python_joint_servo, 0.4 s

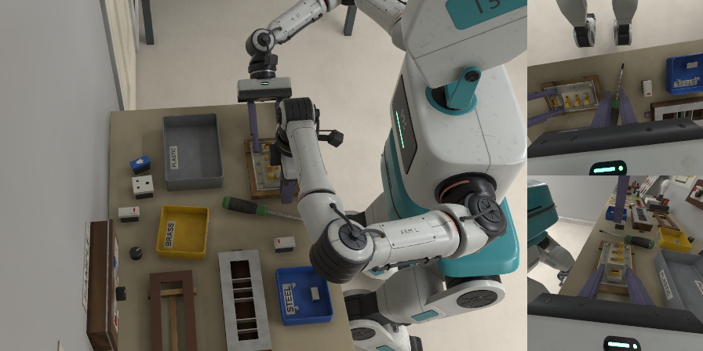R joints 74 64 -86 105 -41 56 -79, 408 -112 29, -9 85 -51, 99 11 0, 50. L joints 109 25 -94 109 -72 89 -91, 378 62 82, 0 1 -100, -10 99 1, 18. Torso joints 205. Base. Camera 510 872 1243, -6 -59 -80, -100 2 5
right.servo_j([1.287, 1.125, -1.499, 1.832, -0.720, 0.978, -1.373])
right.gripper.move(0.050)
left.servo_j([1.900, 0.440, -1.638, 1.899, -1.261, 1.557, -1.594])
left.gripper.move(0.018)
torso.move(0.205)
base.move(0.000, 0.000, 0.000)

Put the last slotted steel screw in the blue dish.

right.servo_j([1.285, 1.119, -1.510, 1.830, -0.742, 0.975, -1.369])
left.servo_j([1.868, 0.201, -1.653, 1.716, -1.282, 1.509, -1.544])
